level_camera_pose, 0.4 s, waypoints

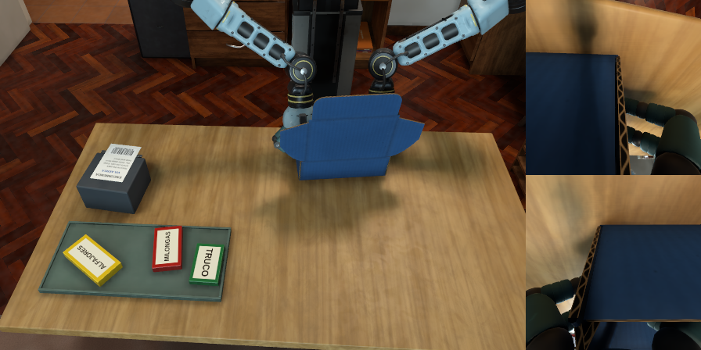R 76 791 807, 2 92 -39, 100 0 6, 30, tips 19 -20 108, 19 27 115, -19 20 109, -19 -20 109. L 269 795 819, 3 90 -43, 100 1 7, 7, tips 19 11 107, 19 -12 108, -19 -13 107, -19 11 107. Base. Camera 802, -2 73 69, 100 2 0
R519698452502592461600500506030t500500500i500500500m500500500r500500500 L567699455503590457600501507007t500500500i500500500m500500500r500500500 B500500500

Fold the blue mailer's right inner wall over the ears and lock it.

R519699453501599487600500506029t500500499i500499500r500500499 L568700454504589455600500508005t500500501i500502499m500501499r500499499
